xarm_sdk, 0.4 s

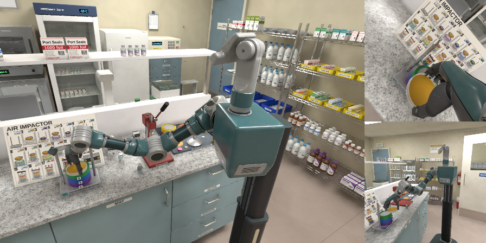R 689 -195 162, -1 0 -100, 61 -79 -1, 80, tips 15 0 124, 21 95 126, 4 95 125, -13 89 121, -28 91 109. Base. Camera 370 620 789, -17 -88 -45, -99 16 5
arm.set_servo_cartesian([689.2, -194.9, 162.4, -179.4, 0.5, 37.9])
arm.set_gripper_position(707)
arm.move_thumb(15.0, -0.2, 124.4)
arm.move_index(20.7, 94.5, 125.6)
arm.move_middle(4.1, 94.8, 125.1)
arm.move_ring(-12.7, 89.4, 121.4)
arm.move_little(-27.8, 91.2, 108.5)
base.move(0.0, 0.0, 0.0)

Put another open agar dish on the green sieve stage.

arm.set_servo_cartesian([713.9, -262.4, 144.6, -179.4, 0.0, 37.5])
arm.set_gripper_position(573)
arm.move_thumb(14.6, 16.8, 124.7)
arm.move_index(20.9, 86.0, 126.3)
arm.move_middle(4.0, 87.1, 124.9)
arm.move_ring(-12.5, 87.8, 121.4)
arm.move_little(-27.8, 91.3, 108.9)
base.move(0.0, -0.1, 0.0)
